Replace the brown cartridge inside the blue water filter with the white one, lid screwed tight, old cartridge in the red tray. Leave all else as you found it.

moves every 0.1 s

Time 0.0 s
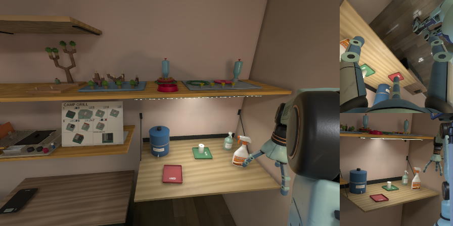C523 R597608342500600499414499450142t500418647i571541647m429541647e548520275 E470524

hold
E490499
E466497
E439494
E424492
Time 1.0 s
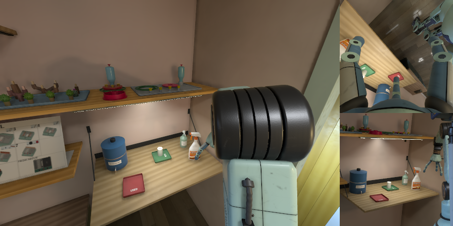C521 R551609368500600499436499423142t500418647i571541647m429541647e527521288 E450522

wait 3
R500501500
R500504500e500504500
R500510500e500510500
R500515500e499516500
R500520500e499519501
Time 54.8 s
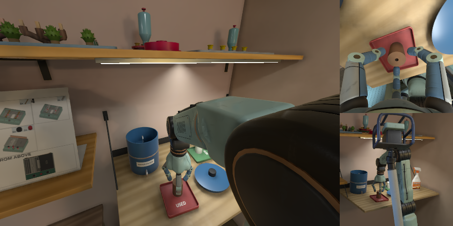C521 R507611340500600500586500449056t500464646i532518646m469519646e526517261 E450522

R506476510499502500500
R511484521500504500500
R517491533500506500500
R523496541500507500500
R525499545500508500500
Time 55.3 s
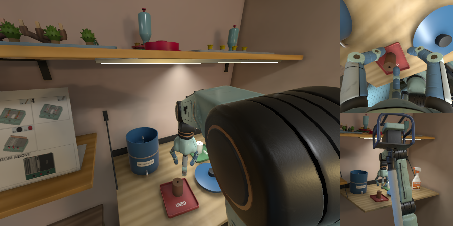C521 R514604353500600499581500442057t500464646i532519646m469519647e523518270 E450522

R525500545500508499500
R525500545501508499500
R525500545501508500500
R525500544501508500500
R525500544501508499500
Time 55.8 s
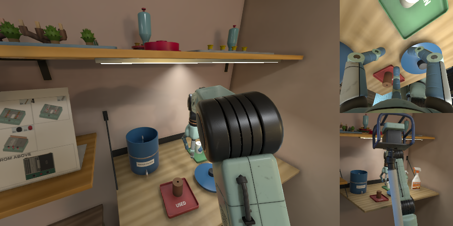C521 R529604381500600499570500429057t500464646i532519646m468519647e524524293 E450522

R525500544501508499500
R524500544501508500500
R523500542500508500500
R521500537500507500500
R516501528501505500500
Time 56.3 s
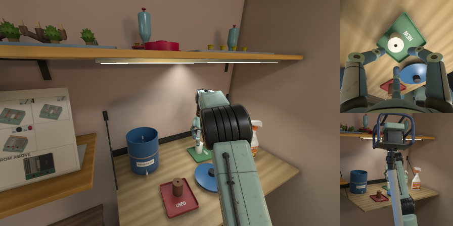C521 R540604401500600499560499420057t500464646i532519646m468519647e531536315 E450522

R510500518501503500500
R504499508
R501501503
R500500500
hold
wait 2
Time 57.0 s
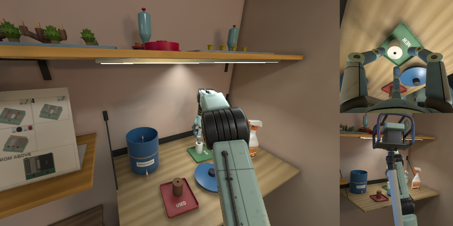C521 R543604406500600500558500418057t500464646i532519646m468519647e533540320 E450522

R498507500
R497514499500499500500
R498522499500498500500
R499526500
R500525500
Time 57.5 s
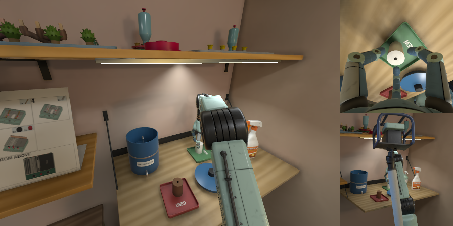C521 R542613406500600500559500419057t500464646i532519646m468519647e532540320 E450522

R500518500
R500509500
hold
hold
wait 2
Rt500511500i491494500m510494500
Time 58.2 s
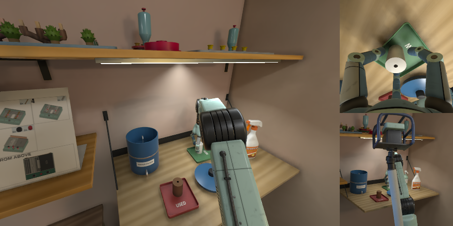C521 R542618406500600500559500419056t500464646i531518646m469519647e532541321 E450522

hold
Rt500511500i490494500m510494500
Rt500502499i496498499m504497498
Rt500512494i484491492m517490491
Rt500520490i475485485m526484484
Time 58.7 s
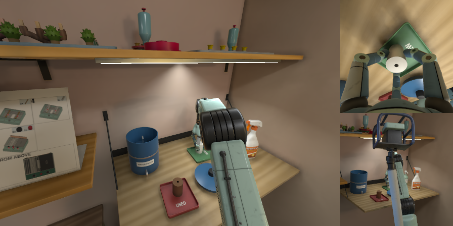C521 R542618406500600500559500419035t500475645i522512646m478513646e532541321 E450522

R500495500t500521490i474485484m527484484
R500487500t500522489i472485483m528484483
R497478498500499500500m527485483
R491470496500498501500
R482465494500496504500t500524487i469483479m530483480
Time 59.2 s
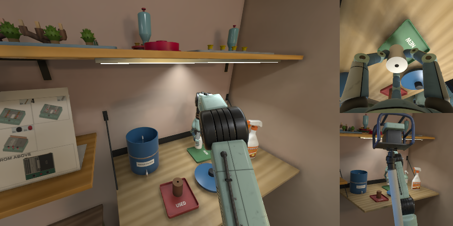C521 R539607405499600500561501421033t500476645i522512645m479512645e532539319 E450522

R471464490499493506500t500527485i466481475m533481476
R463465488499491508500m534480476
R460466487499491509500i466480475
R460466486499491509500
R460466486499491509500
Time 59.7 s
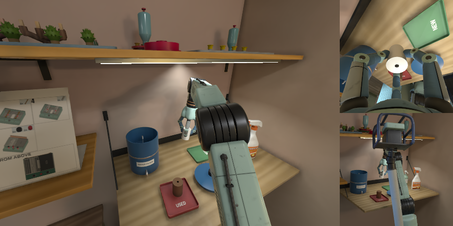C521 R518588398484599497572510432033t500476645i522512645m479512645e528535313 E450522

R460466487500491509500
R460467487501491509500
R462470487500491509500
R469476489500493507500
R474481491500494509500
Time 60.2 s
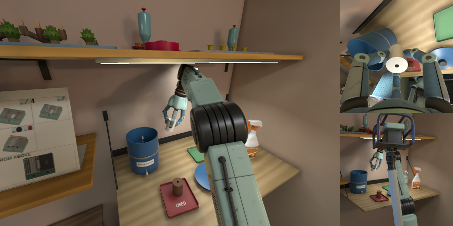C521 R498572391470595494580522444033t500476645i522512645m479512645e525534311 E450522

R476484492500494515500
R471489491500493516500
R461494487501492513500
R453498484503491509500
R453501484505491504500
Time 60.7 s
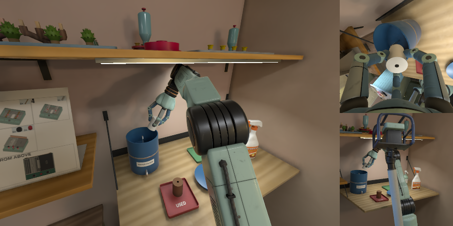C521 R478568384451587491580540456033t500476645i522512645m479512645e522532306 E450522

R461504488505493496500
R473508493505496487500
R483510496504498481500
R488508498504499478500
R491505499504500477500
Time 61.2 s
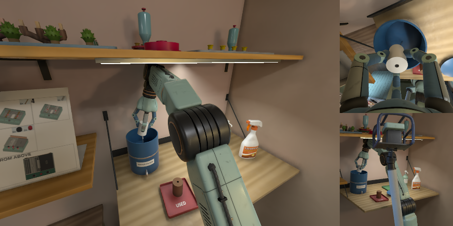C521 R467573381480598496592517465033t500476645i522512645m479512645e513534306 E450522

R491504499504500477500
R493503499503500483500
R497501499502500492500
hold
hold
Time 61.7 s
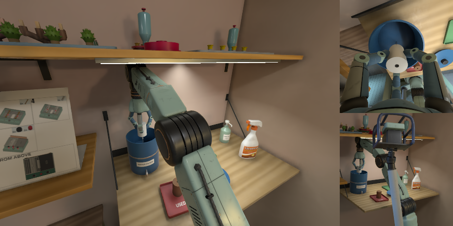C521 R465574381500600500594500465033t500476645i522512645m479512645e506539309 E450522

Rm534482476
hold
R500500500
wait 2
R500504499
R500507499
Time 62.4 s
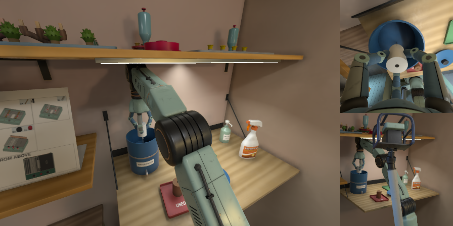C521 R465575381500600500594500465033t500476645i522512645m480513645e506539309 E450522

R500508499
R500508500
R500509500
R500509500
R500506500
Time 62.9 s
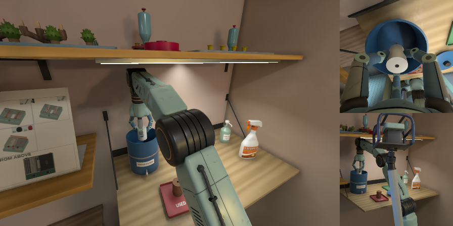C521 R465579380500600500594500465033t500476644i522512645m480513645e507537307 E450522

hold
hold
R500506500
R500512500
R500518500
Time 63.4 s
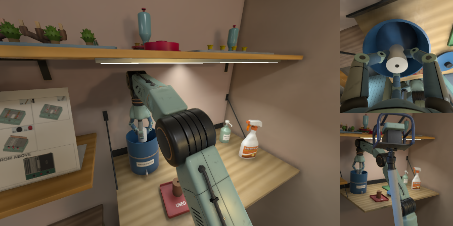C521 R465582380500600500594500465033t500476644i522512645m480513645e507537306 E450522

R500522501
R499524501
R499524501
R500519501t501526486i465480474m533480476
R500515500
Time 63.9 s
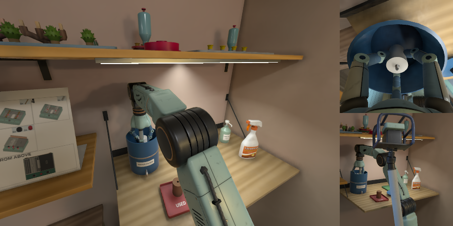C521 R465593380500600500594500465033t500476644i522512645m479513645e507536304 E450522

R500512500
R500514501t500527485i466481476m534480475
R500514501
R500514501
Rt500527486i466481477m533481477
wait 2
R500510501
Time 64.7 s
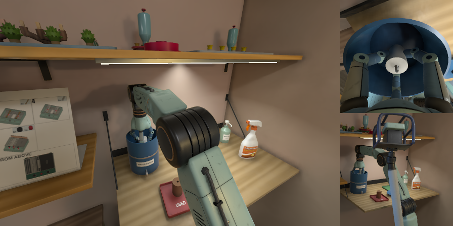C521 R465594381500600501594501465032t500476644i523512644m480512644e507535304 E450522

R500506501
R500502501
R500499501
R500498501
hold
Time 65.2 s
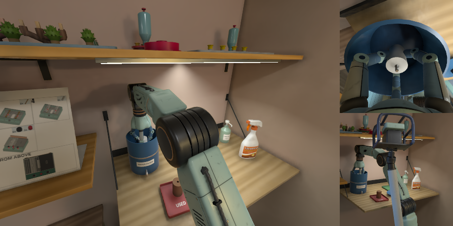C521 R465594380500600500594500465033t500476644i522512644m479512645e507535304 E450522

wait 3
R500502501
R500505501
R500508501
R500510501
R499511501
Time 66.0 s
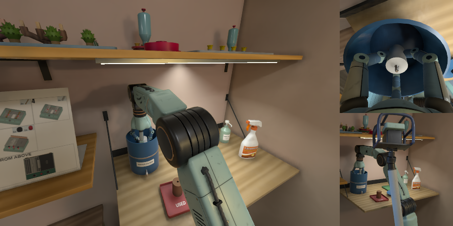C521 R465594381500600501594501465033t500476644i522512644m479512644e507535304 E450522

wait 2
R500514501
R500517501
hold
R499517502
hold
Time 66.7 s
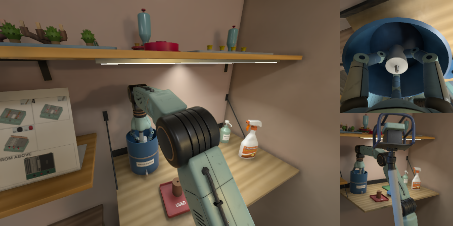C521 R465594381500600502594501465032t500476644i523512643m480511644e507535304 E450522

hold
R500508502t500521490i473485485m526486484
R500501502t500507497i490494496m510495496
R500500502t500499500i501500500m500501500
R501500501t500497500i502501500m499501500
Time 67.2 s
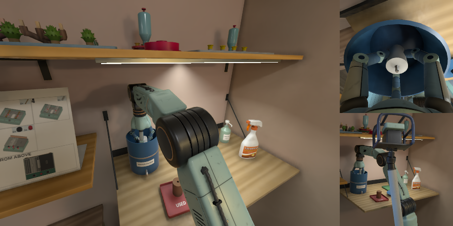C521 R465594380500600500594500465036t500474644i524513644m477512645e507535304 E450522

R501493501t500497500i503500500m499501500
R500483501
R500472500t500499500i501500500
R501466500499500501500m501500499
R503469500499500507500
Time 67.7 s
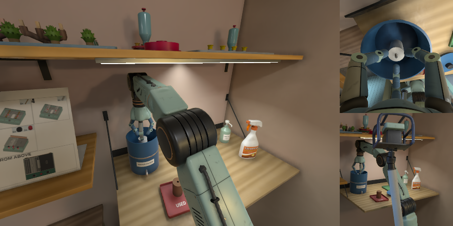C521 R465581381498600500594502465040t500472644i526513644m477513644e507536306 E450522

R506476499498501514500t500498501i501502501m497502501
R510482497498501520500t500496502i502503502m495503502
R514488497498501524500t500496502i503503502m495503502
R521492494499502526500t500497501m497502501
R529494492501504525500
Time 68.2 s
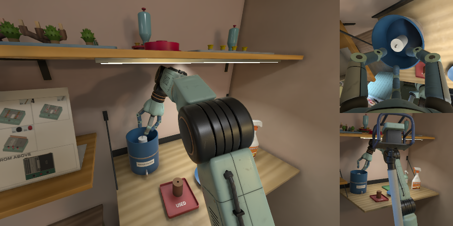C521 R472573378458591498584538462049t500467646i528516646m472516646e518528298 E450522

R534496490503506517500t500499500
R535499489505506507500t500499500m499501500
R530502490506505499500
R524505491505505493500i501501500
R520508493505505489500
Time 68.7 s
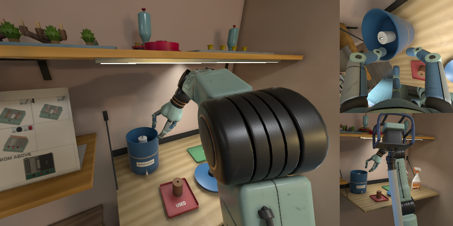C521 R489574374454588511578546458051t500466646i529517646m471517646e523521281 E450522

R518508494505505487500
R517508494506505485500
R516508494506505484500
R521511492506505492500
R529515491505504503500
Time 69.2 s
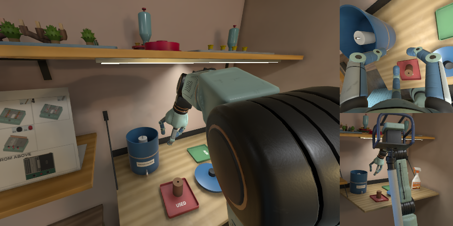C521 R499579371474594523582535455052t500466646i529517646m471517646e523518270 E450522

R539521488506504509500
R545525487507505511500
R546526486507506511500
R548528486507506512500
R547528486507505512500
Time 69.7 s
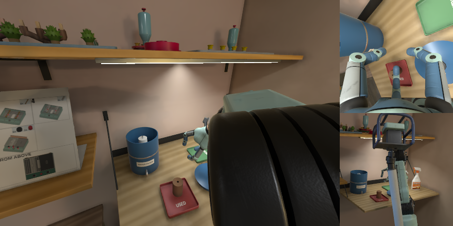C521 R524593364456581539566559453052t500466646i529517646m471517646e520518262 E450522

R547528486507505512500
R545527487506504512500
R541526488505503511500
R529522491503502508500
R516516495502502504500
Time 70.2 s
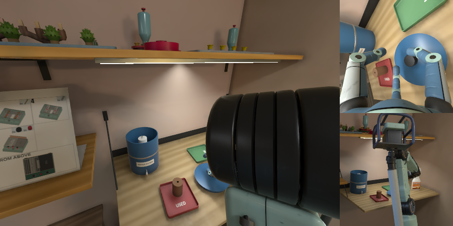C521 R544606358444566550550575456052t500466646i529517646m471517646e524519274 E450522

R507509498
hold
R500501500
hold
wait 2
R500507499t500503499i496497499m504498499
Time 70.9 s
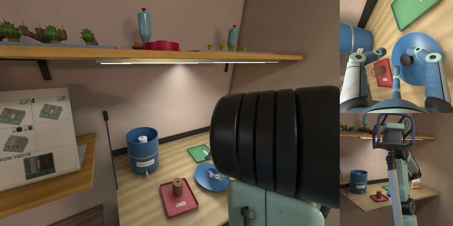C521 R545607358445566550549575456052t500466646i529517646m471517646e526519276 E450522

R501514499t500514496i483490494m517491494
R501516500t500506499i493496498m507496498
R500515500t500515495i482490492m518490492
R500511499t500493503i508507504m493507504
Ri509509505m492509505
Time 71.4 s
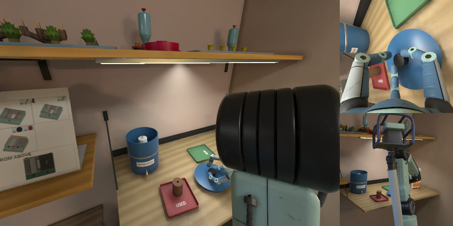C521 R546614358444566550549575456028t500480643i522506643m478506642e529519280 E450522

Ri510511505m490511505
Ri504505502m495506502
Rt500507500i495500501m504501501
Rt500505499i495499499m504500499
Rt500514495i481491492m518492493
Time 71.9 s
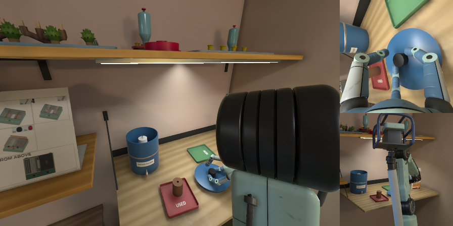C521 R546614357445566550549575456039t500474647i526513647m475512647e529519280 E450522

Rt500524488i468484481m532484482
Rt500529484i462480473m538480473
Rt500519489m537483474
Rt500514492i463485474
Rt500513492m537485474
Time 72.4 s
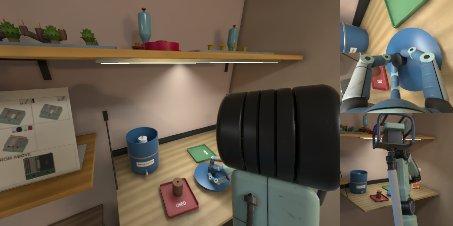C521 R545615357444566550549575456020t500489640i521507644m479506644e529519280 E450522

hold
hold
R500491500m537486474
R499482501500499500500
R493473502500498500500
R487467504500496500500
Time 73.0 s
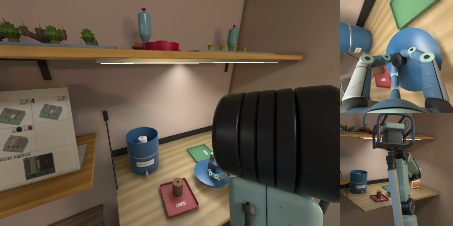C521 R545610358444566550550575456020t500489640i521506644m479506644e526519276 E450522

R478463506500493500500
R471462509500492500500i463486474m538487474
R466462511500491500500
R465461511500490501500
R465461511500489501500
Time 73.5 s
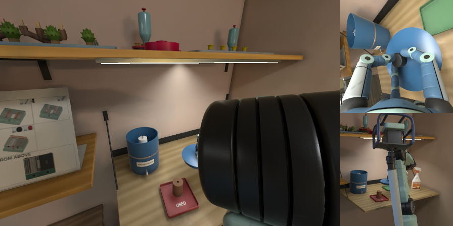C521 R528587363437567540556574464020t500489640i521506644m479507644e521519269 E450522

R464461511500489501500i462487473m538487473
R464462511500489500500
R463464512501489500500
R459470513501488501500
R455478514500487501500t500512493
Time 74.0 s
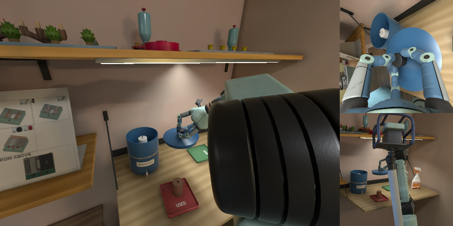C521 R507568369430567526563574477020t500489640i521507644m479507644e522519270 E450522

R452488516500487501500m539487473
R452496516500486501500i461487473
R451500516500486501500
R452502516501486501500m539487472
R454502515501487501500
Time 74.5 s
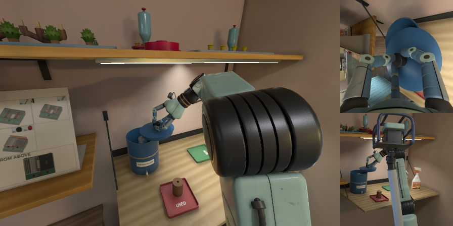C521 R481565376426567506567574494020t500489640i521507644m479507645e524522285 E450522

R457502514500488501500
R468503511500491502500t500511493
R479502508500494502500i461488472
R491501504500497501500t500511494
R498500501
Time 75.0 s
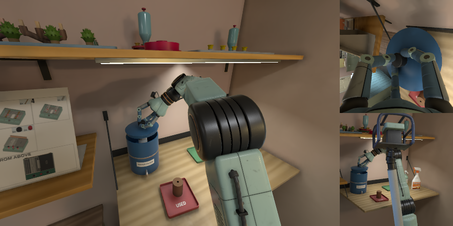C521 R465566381425566495566575504020t500490640i521507644m479507645e522527297 E450522

Ri460487472
hold
Rt500510494m540488471
hold
hold
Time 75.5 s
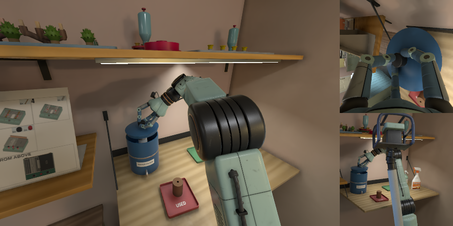C521 R465566381425566495566575504020t500490640i521507644m479507645e522527297 E450522

R500503500500500502500i460488471
R500506500500500503500
R500508500499500503500
R500507500499500503500t500509495
R501506500500502502500i459488471
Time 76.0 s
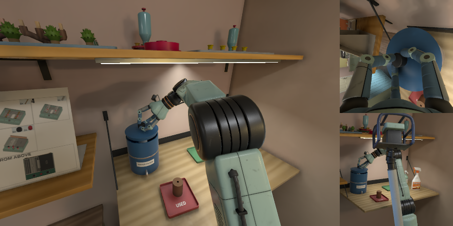C521 R465569381423563494563578503020t500490640i521507644m479507645e522527298 E450522

R501504500500505501500
R501503499500508500500m541487470
R500504499500510500500i459488470
R500503499500511500500m541488470
R500502499500512500500
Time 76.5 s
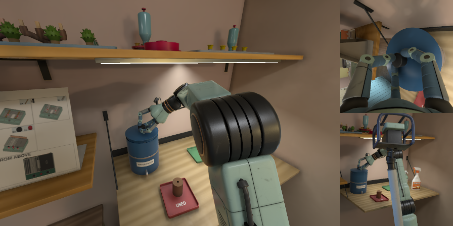C521 R465572381422562506561579494020t500490640i521507644m479507645e522524291 E450522

R500502499500513500500t500508496i459488471
R500502498500513500500m540488471
R500503498500513499500
R500504499500513499500i459488470m541488470
R500504499500513500500
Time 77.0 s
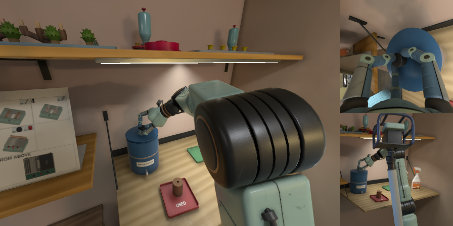C521 R465573381425562523559578480020t500490641i521507644m479507645e522520280 E450522

R500504499500514500500
R500503498500515500500m541488471
R500503499500515500500t500507496m540489471
R500504499500515500500i459489471m541488469
R500504499500515499500
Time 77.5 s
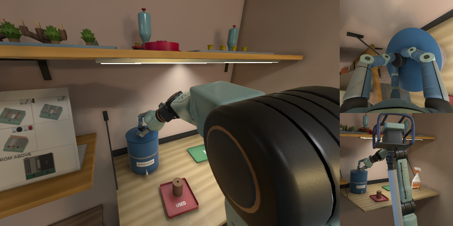C521 R465575381435561545550579464021t500489641i521506644m479506644e523518269 E450522

R499504499499512499500m542489469
R499503499499509500500m541489470
R500503500500505500500
Rm541490470
Ri459489470m541490471
